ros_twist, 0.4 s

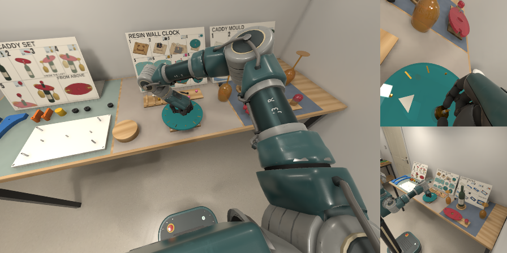R 546 -83 40, -1 0 -100, -25 -97 0, 7, tips 16 31 107, 18 62 108, 7 45 63, -10 43 56, -22 42 51. Base. Head -14 53. Camera 127 -19 493, 58 -14 -80, -24 -97 0

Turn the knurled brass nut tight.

twist: {linear: {x: 0.000, y: 0.000, z: 0.000}, angular: {x: 0.00, y: 0.00, z: 0.00}}
gripper: {position: 0.009}
thumb: {thumb_x: -0.021, thumb_y: -0.063, thumb_z: 0.035}
index: {index_x: -0.012, index_y: 0.055, index_z: 0.033}
middle: {middle_x: 0.000, middle_y: 0.000, middle_z: 0.000}
ring: {ring_x: 0.000, ring_y: 0.000, ring_z: 0.000}
little: {little_x: 0.000, little_y: 0.000, little_z: 0.000}
cmd_vel: {linear: {x: 0.000, y: 0.000}, angular: {z: 0.000}}
head: {pan: 0.00, tilt: 0.00}
